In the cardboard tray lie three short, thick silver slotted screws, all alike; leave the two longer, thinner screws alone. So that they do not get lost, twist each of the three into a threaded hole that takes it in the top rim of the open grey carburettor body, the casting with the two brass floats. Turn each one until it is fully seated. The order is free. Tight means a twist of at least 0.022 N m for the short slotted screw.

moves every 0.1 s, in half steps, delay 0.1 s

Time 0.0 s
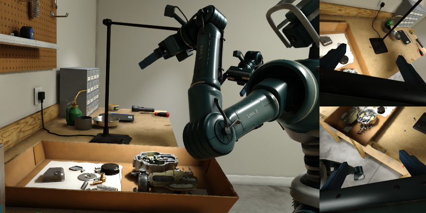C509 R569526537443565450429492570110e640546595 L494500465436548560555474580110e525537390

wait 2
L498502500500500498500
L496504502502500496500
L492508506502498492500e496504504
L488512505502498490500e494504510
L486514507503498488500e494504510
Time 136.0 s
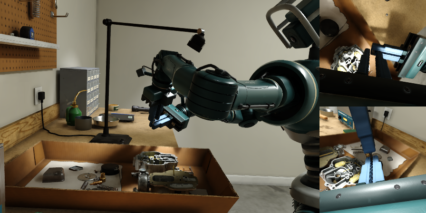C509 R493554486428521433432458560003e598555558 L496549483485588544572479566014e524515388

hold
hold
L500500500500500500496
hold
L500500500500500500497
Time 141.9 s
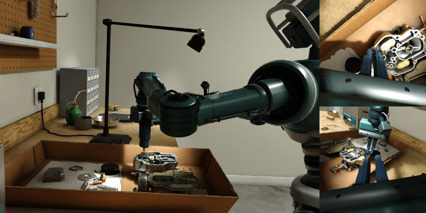C509 R518547509428521433432458560012e620556581 L489571480500600500569500428006e510530409

hold
L500502500
Le500492496
hold
hold
hold
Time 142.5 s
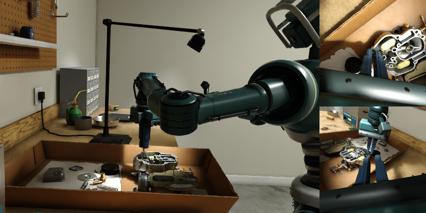C509 R518547509428521433432458560012e620556581 L489572479500600500569500428006e510529408

L500498500
L500494500
L500494500
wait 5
L500502500
L500506500
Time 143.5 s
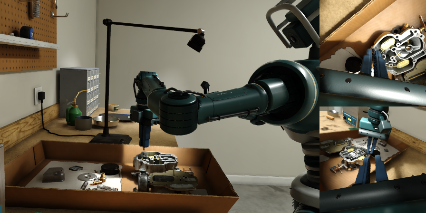C509 R518547509428521433432458560012e620556581 L489571479500600500569500428006e510529409

L500506500
L500504500
hold
hold
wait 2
L500502500
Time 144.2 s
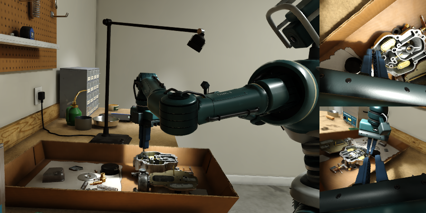C509 R518547509428521433432458560012e620556581 L489572479500600500569500428006e510529408

hold
hold
hold
hold
L500500500
